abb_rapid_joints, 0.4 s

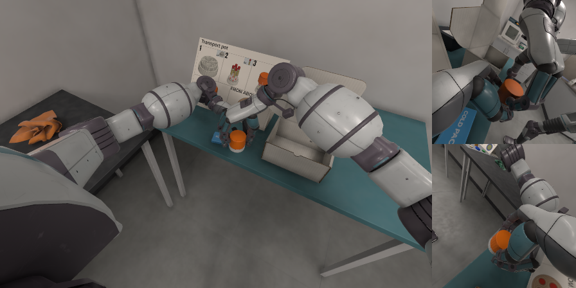R joints 72 12 -69 86 88 -76 -50, 579 200 132, -1 0 -100, -42 91 0, 48, tips 21 22 153, 35 91 154, 9 91 154. L joints 51 42 -45 73 122 -88 -23, 586 205 94, -75 -45 -48, -52 85 1, 43, tips 21 -15 153, 22 -101 155, 9 -54 93. Torso joints 549. Base. Head 29 50. Camera 121 37 674, 56 31 -77, 48 -88 0
T_ROB_R: MoveAbsJ [72.2,12.3,-69.2,86.2,88.4,-76.2,-50.0], vmax, fine, tool0;
T_ROB_R: g_MoveTo 48.5;
T_ROB_R: Set_thumb [20.7,22.4,153.2];
T_ROB_R: Set_index [34.6,91.3,154.4];
T_ROB_R: Set_middle [9.2,91.4,154.4];
T_ROB_L: MoveAbsJ [50.7,42.4,-44.9,73.2,122.4,-88.4,-22.6], vmax, fine, tool0;
T_ROB_L: g_MoveTo 42.5;
T_ROB_L: Set_thumb [21.3,-14.7,153.2];
T_ROB_L: Set_index [21.6,-100.9,154.5];
T_ROB_L: Set_middle [8.7,-54.4,93.2];
Set_torso [549.0];
Set_base [0.0,0.0,0.0];
Set_head [28.8,50.5];

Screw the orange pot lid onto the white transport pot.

T_ROB_R: MoveAbsJ [72.1,12.5,-69.2,86.5,87.9,-75.8,-49.0], vmax, fine, tool0;
T_ROB_R: g_MoveTo 33.9;
T_ROB_R: Set_thumb [24.7,57.4,144.2];
T_ROB_R: Set_index [31.3,71.8,150.0];
T_ROB_R: Set_middle [8.7,75.5,149.4];
T_ROB_L: MoveAbsJ [50.6,42.6,-44.9,73.6,122.3,-87.8,-22.1], vmax, fine, tool0;
T_ROB_L: g_MoveTo 34.7;
T_ROB_L: Set_thumb [21.3,-20.3,153.2];
T_ROB_L: Set_index [21.6,-95.2,154.5];
T_ROB_L: Set_middle [8.8,-54.4,92.4];
